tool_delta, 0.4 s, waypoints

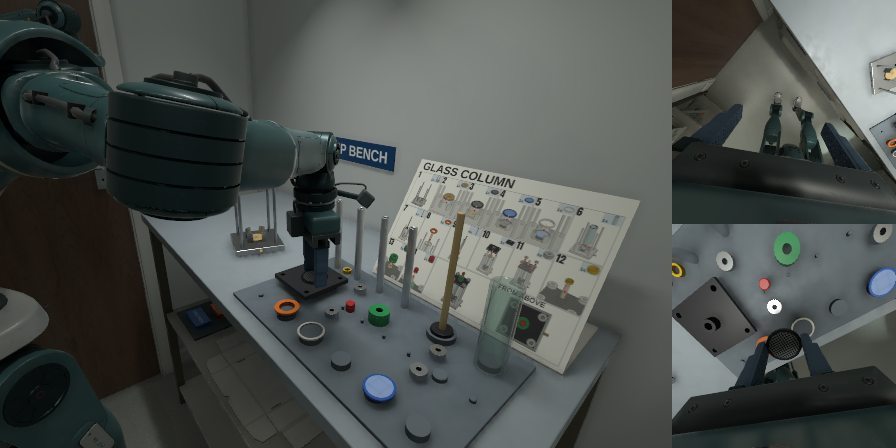R -28 295 533, 0 100 0, 37 0 -93, 46. L -614 73 873, 0 100 0, 97 0 -25, 110. Base. Camera 412, 1 36 93, 100 -3 0

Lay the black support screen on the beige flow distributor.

R486344441500500500490 L500500500 B500500500
